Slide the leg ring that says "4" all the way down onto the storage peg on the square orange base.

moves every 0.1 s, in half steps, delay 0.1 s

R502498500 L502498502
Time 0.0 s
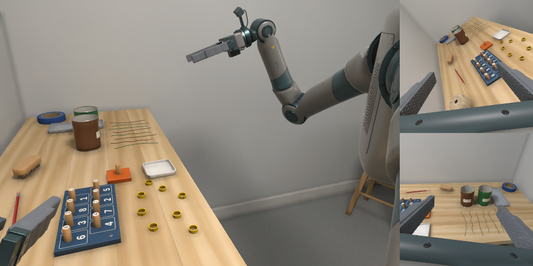C521 R493527496408535482485510598128e599575517 L439546324481534592593538505128e520571249

R501508486500498500500
R502522465500494502500
R500540437502488502500
R498556413503484504500
R497568397503482504500 L504496499
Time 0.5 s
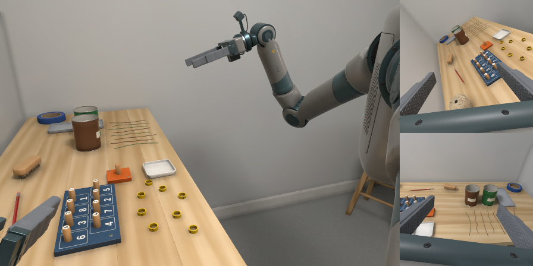C521 R492532487409534478479509597128e600580514 L439546324481534592593537505128e520571250

R496574391503480504500
R498576392503480504500
R499580394503478504477
R499582396503478504500
R499584396503478504477
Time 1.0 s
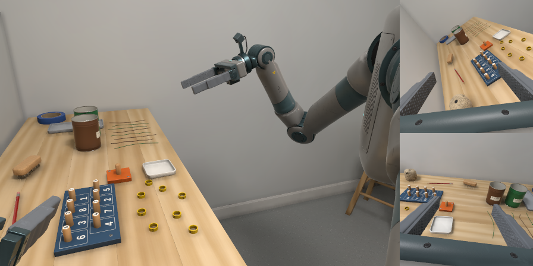C521 R491547467412533467467506594105e601590505 L439546324481534592593537505128e520571249

R499586398503480504500
R500588400503480504478
R500592402503480504500
R499594407503480504479
R499596409503480504500e527542440 L502498502
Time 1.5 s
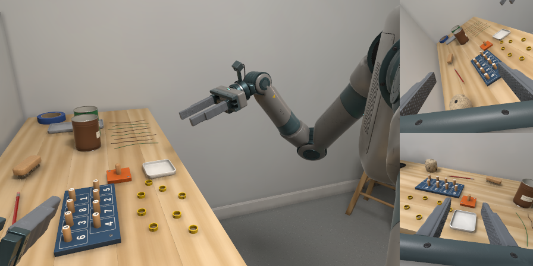C521 R491568443417531454452502588041e608604489 L439546324481534592593537505128e520571249

R499596411502478502491e526536444
R500598414502480502500e525532447
R501596420502484502500
R502586433502490502500
R503566451
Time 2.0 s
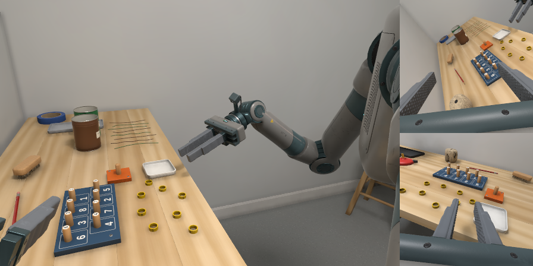C521 R490588426423531444441500581032e614611478 L439546324481534592593537505128e520571249

R500540469
R501520486500498500500
hold
hold
hold
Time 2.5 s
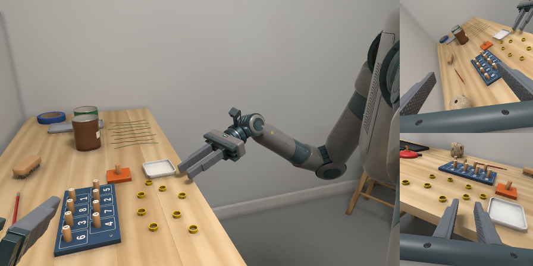C521 R490594422424531443440500580032e616612475 L439546324481534592593537505128e520571249

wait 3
R504496501
hold
R504496501
hold
hold
R505492475505498493500
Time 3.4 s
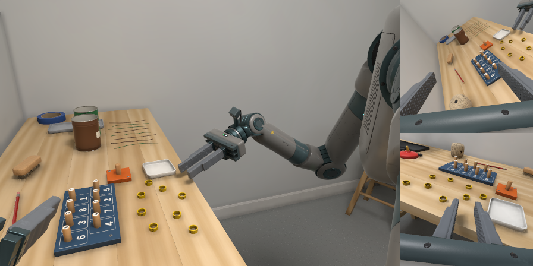C521 R491594422424531443440500580032e616612475 L439546324481534592593537505128e520571249

R508486446512496488500
R508480415517494481500
R509480399522492476500
R512482390523492471500
R513484388525492471500
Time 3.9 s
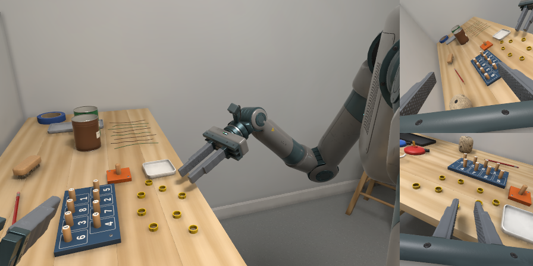C521 R492591408431545444437499578032e599612468 L439546324481534592593537505128e520571249

R513490386525490471500
R515496385525490471500
R515504383525490471500
R513512388523490471500e379452443
R512516402520492476500e395446471
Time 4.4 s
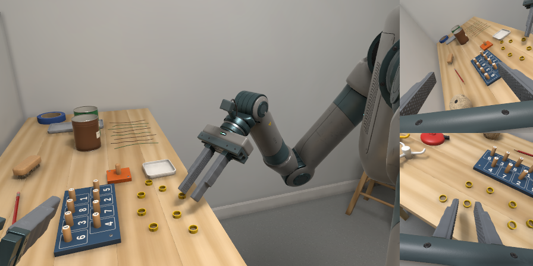C521 R495591383446568450432499573032e573606453 L439546324481534592593537505128e520571249

R511518427517494481500e413446492
R508512456510496488500e445464498
R507506480
hold
hold
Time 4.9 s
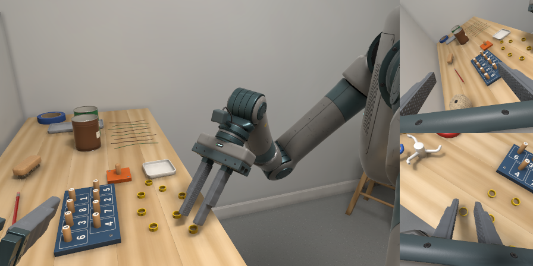C521 R496594371455578456429500571032e562599452 L439546324481534592593537505128e520571249

hold
hold
R502510498500498500497e500496508
R501520496500498500496e503496516
R502526498
R502524500
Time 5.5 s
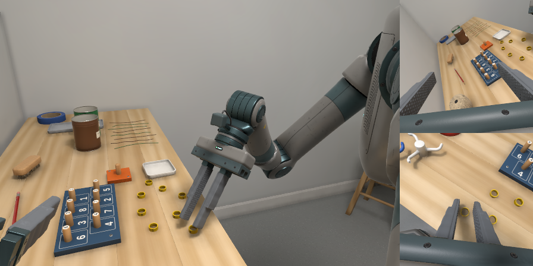C521 R496596370456578455429500570028e562599454 L439546324481534592593537505128e520571249

R502518502
R502510500
R502504500500500500497
R502500500500500500497
hold
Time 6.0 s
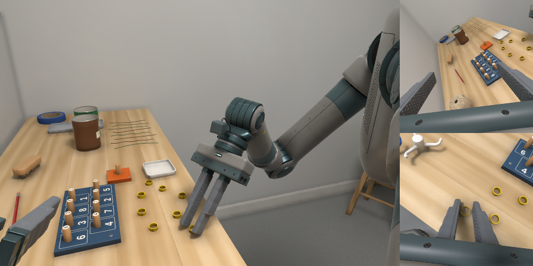C521 R496599370456578455429500570025e564600455 L439546324481534592593537505128e520571249

R502498502500500500484
hold
hold
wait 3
R500480502
R494460509e467470518
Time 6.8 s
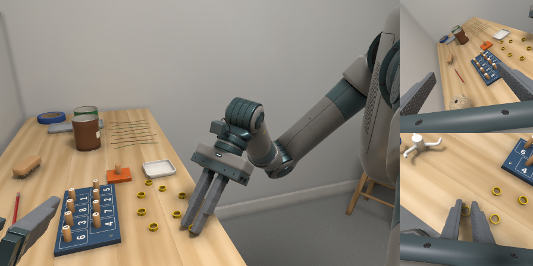C521 R496599371456578455429500570018e563600455 L439546324481534592593537505128e520571249

R475438529498506502500e448448538
R455428553498510502500
R437434575497516505500
R425444587497520505500
R418460595495524507500
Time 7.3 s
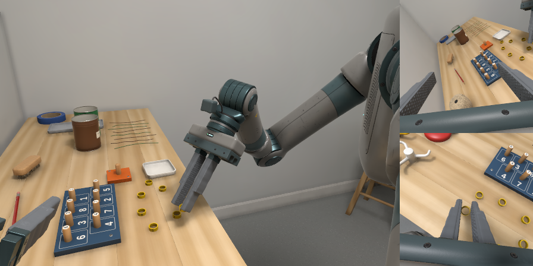C521 R487587379452577457433500574018e555590463 L439546324481534592593537505128e520571249

R415468599495526507500
R413480602495526507500
R412486604498526509500e504486532
R411492602498524509500e505490528
R411498602498524509500
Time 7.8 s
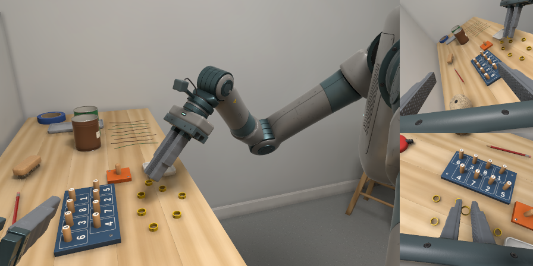C521 R470582398443574463446500584018e554586470 L439546324481534592593537505128e520571249

R413504602496526509500
R413510602496526509500
R420516596497524507500
R429518587497520507500
R447518565
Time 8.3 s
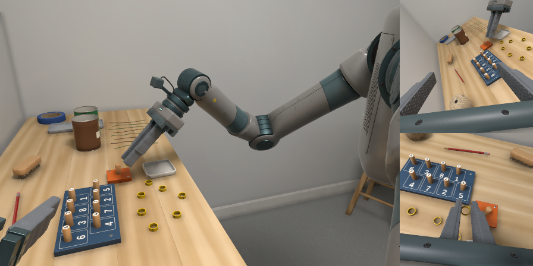C521 R451584418434570472461500592018e555584475 L439546324481534592593537505128e520571249

R464516545
R482510526
R494504511
hold
hold
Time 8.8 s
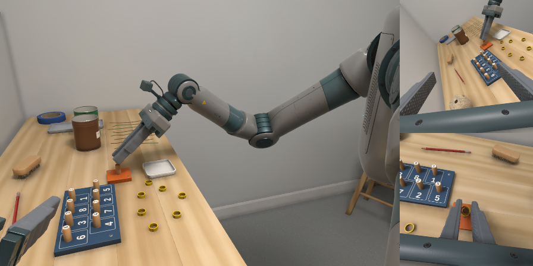C521 R443587428431568475466500594018e556583477 L439546324481534592593537505128e520571249

hold
R502500500
R500502500500502500500
R498506500
R498506498
R498508498501500496500
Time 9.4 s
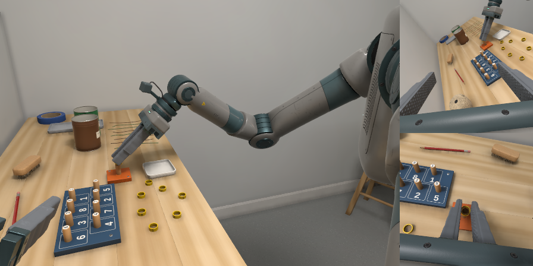C521 R443588427431568476467500594018e556584477 L439546324481534592593537505128e520571249

R500508498504500489500
R500510500507500482500
R500512500508500478500
R502512502507500482500
R502512502504500489500
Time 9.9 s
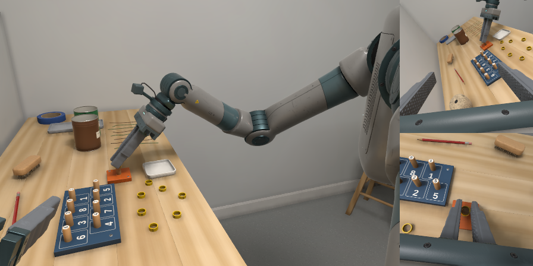C521 R442591427438575478467500594018e552580476 L439546324481534592593537505128e520571249

R504512501
R502512500
R502512500
R502512502
R502512502e502508491
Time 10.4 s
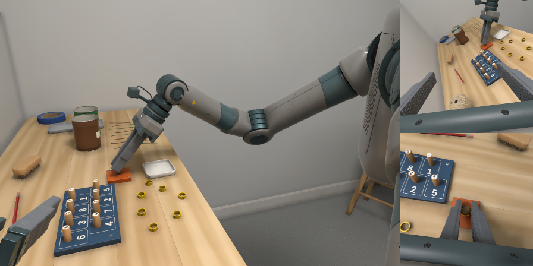C521 R442594427441578479467500594018e550580475 L439546324481534592593537505128e520571249

R504512501e504510491
R504512499
hold
hold
R502500502
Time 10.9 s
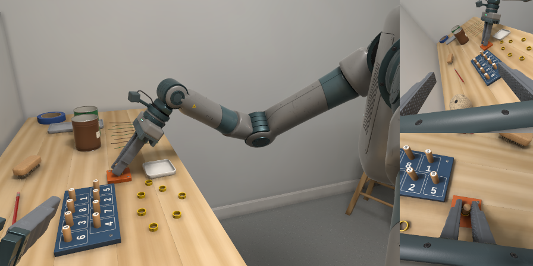C521 R442596427440578479467500594018e552581474 L439546324481534592593537505128e520571249

hold
hold
R502500502500500500515
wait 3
R504492501500500500504
R511472504
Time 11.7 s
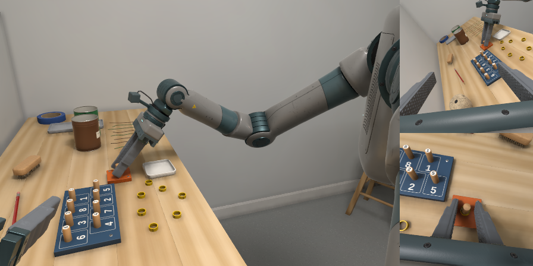C521 R442596427441578479467500594033e552581474 L439546324481534592593537505128e520571249

R524446508498500502500
R543420514499500506500
R561406521497500507522
R574402527497500507500
R580408528497498507510
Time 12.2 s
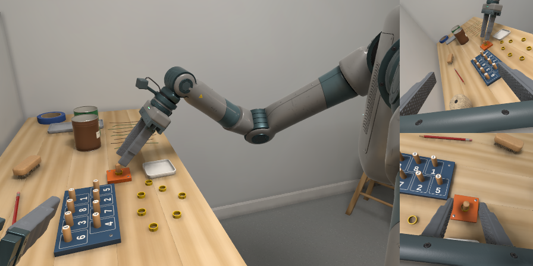C521 R449583430438576479467500594059e553579480 L439546324481534592593537505128e520571249

R572428523e518494533
R554448518499500504500
R532472510
R515486505
hold
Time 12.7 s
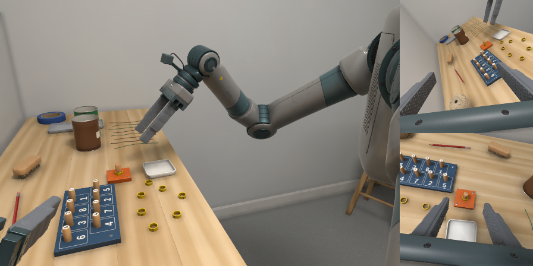C521 R461571434436573478467500594070e556578485 L439546324481534592593537505128e520571249

hold
hold
hold
hold
hold
